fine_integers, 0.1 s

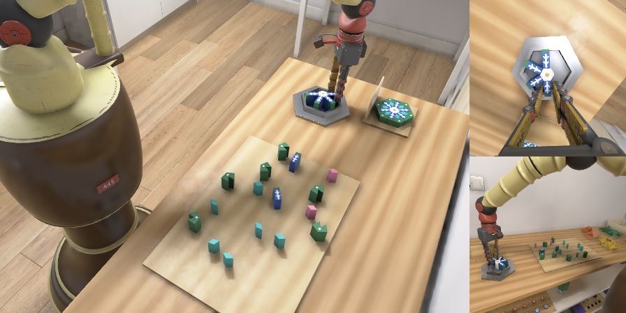R 424 657 54, 1 0 -100, -70 71 -1, 24. Camera 855 -209 773, -47 48 -74, 71 70 1
42409,65710,5443,-11910,28957,-37,2356

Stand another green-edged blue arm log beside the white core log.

42525,65634,7283,-11909,28954,-32,2354
